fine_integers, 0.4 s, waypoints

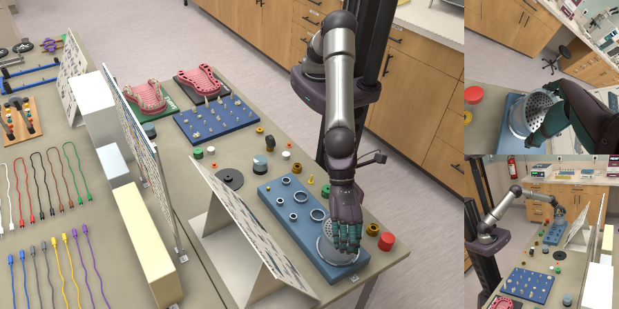R 354 648 130, 0 -1 -100, 26 97 -1, 96, tips 15 -16 121, 21 108 123, 4 105 125, -13 102 122, -28 101 103. Base. Camera 793 1079 923, -23 -70 -67, -94 35 -5
35384,64778,12993,4136,31077,-181,9600,1467,-1642,12089,2136,10809,12325,417,10507,12533,-1260,10245,12204,-2832,10119,10345,0,0,0

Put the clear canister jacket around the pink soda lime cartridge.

35513,64373,19417,4138,31083,-235,9600,1458,-2174,11793,2128,11653,11783,417,11507,12033,-1260,11545,11704,-2844,11081,9728,-24,-1,5
